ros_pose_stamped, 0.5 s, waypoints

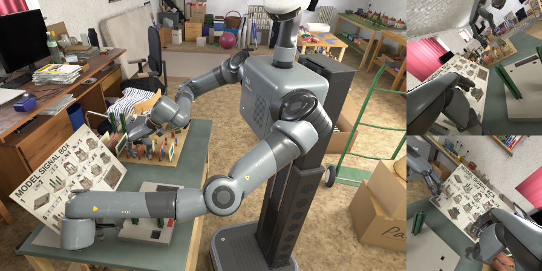R 534 -78 241, 1 -1 -100, 97 -26 1, 32, tips 17 22 124, 26 71 125, 6 71 125, -13 40 67. L 683 127 154, 3 -27 -96, -13 95 -27, 96, tips 17 13 122, 29 -106 123, 6 -107 125, -18 -107 121. Base. Camera 475 682 829, -20 -80 -57, -97 23 1
right_pose: {position: {x: 0.5342, y: -0.0780, z: 0.2410}, orientation: {x: 0.792, y: 0.610, z: 0.000, w: 0.008}}
right_gripper: {position: 0.0320}
right_thumb: {thumb_x: 0.0169, thumb_y: 0.0224, thumb_z: 0.1240}
right_index: {index_x: 0.0257, index_y: 0.0710, index_z: 0.1246}
right_middle: {middle_x: 0.0056, middle_y: 0.0710, middle_z: 0.1248}
right_ring: {ring_x: -0.0131, ring_y: 0.0404, ring_z: 0.0665}
left_pose: {position: {x: 0.6830, y: 0.1267, z: 0.1542}, orientation: {x: -0.065, y: 0.989, z: -0.136, w: 0.008}}
left_gripper: {position: 0.0960}
left_thumb: {thumb_x: 0.0169, thumb_y: 0.0127, thumb_z: 0.1219}
left_index: {index_x: 0.0291, index_y: -0.1060, index_z: 0.1235}
left_middle: {middle_x: 0.0056, middle_y: -0.1069, middle_z: 0.1246}
left_ring: {ring_x: -0.0180, ring_y: -0.1070, ring_z: 0.1210}
base: {forward: 0.0000, left: 0.0000, turn_left: 0.000}

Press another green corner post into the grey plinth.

right_pose: {position: {x: 0.5736, y: -0.2665, z: 0.2324}, orientation: {x: 0.806, y: 0.591, z: 0.001, w: 0.005}}
right_gripper: {position: 0.0318}
right_thumb: {thumb_x: 0.0170, thumb_y: 0.0225, thumb_z: 0.1241}
right_index: {index_x: 0.0255, index_y: 0.0706, index_z: 0.1246}
right_middle: {middle_x: 0.0056, middle_y: 0.0710, middle_z: 0.1247}
right_ring: {ring_x: -0.0133, ring_y: 0.0403, ring_z: 0.0658}
left_pose: {position: {x: 0.6830, y: 0.1265, z: 0.1542}, orientation: {x: -0.065, y: 0.989, z: -0.136, w: 0.008}}
